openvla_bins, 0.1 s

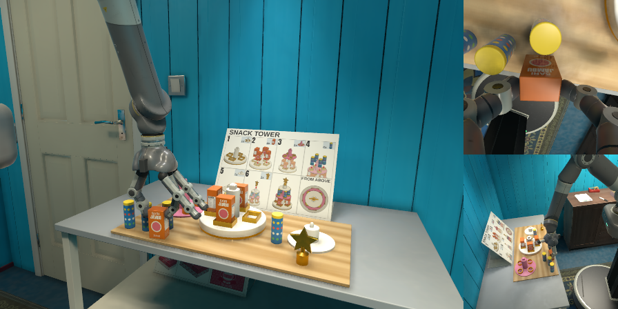R -199 150 803, 2 98 18, 98 2 -22, 41, tips 0 -34 176, 30 120 161, 0 30 178, -30 119 162. Camera 393, 1 -98 -19

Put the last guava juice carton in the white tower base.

128 122 127 128 128 128 43 128 128 128 128 126 129 128 129 128 128 126 130
